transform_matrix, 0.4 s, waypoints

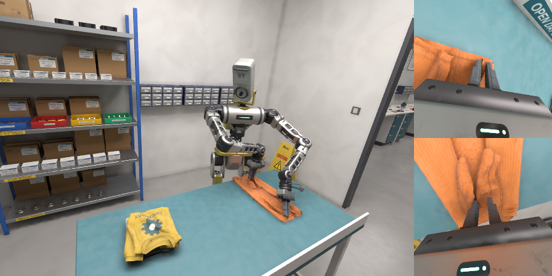R 243 61 852, 6 -14 -99, 35 -92 15, 20. L 587 140 831, 63 -14 -76, 32 -85 42, 10. Base. Camera 1397 -477 1555, -93 17 -34, 15 99 8
right matrix: 0.935 0.350 0.056 0.243 0.355 -0.925 -0.138 0.061 0.004 0.149 -0.989 0.852; gripper: 0.020
left matrix: 0.704 0.321 0.634 0.587 0.511 -0.849 -0.138 0.140 0.493 0.421 -0.761 0.831; gripper: 0.010
base: 0.000 0.000 0.000

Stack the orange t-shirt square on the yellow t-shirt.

right matrix: 0.923 0.383 0.025 0.246 0.384 -0.921 -0.065 0.054 -0.002 0.070 -0.998 0.881; gripper: 0.024
left matrix: 0.748 0.340 0.570 0.576 0.416 -0.909 -0.004 0.152 0.517 0.241 -0.821 0.856; gripper: 0.023
